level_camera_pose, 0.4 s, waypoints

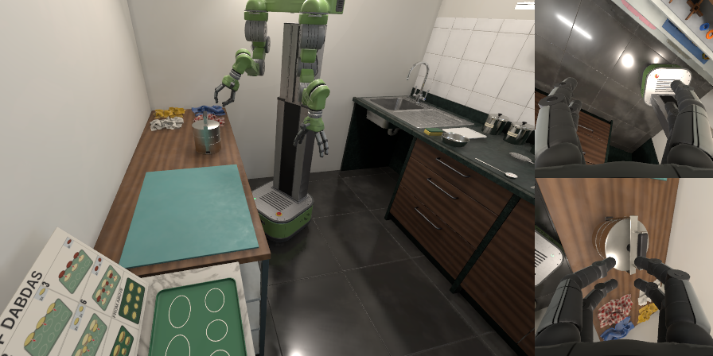R -242 423 1422, -50 86 -9, -85 -50 -16, 25, tips 19 -18 146, 18 23 147, -18 23 146, -18 -18 146. L 213 515 1068, 0 100 0, -71 0 71, 126, tips 18 74 147, 18 -74 147, -18 -74 147, -18 74 147. Base. Camera 708, 2 54 84, 100 -3 0
R440606606450586491415450484025t500500500i500500500m500500500r500500500 L553629517500600500429500571126t500500500i500500500m500500500r500500500 B500500500

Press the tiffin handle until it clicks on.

done
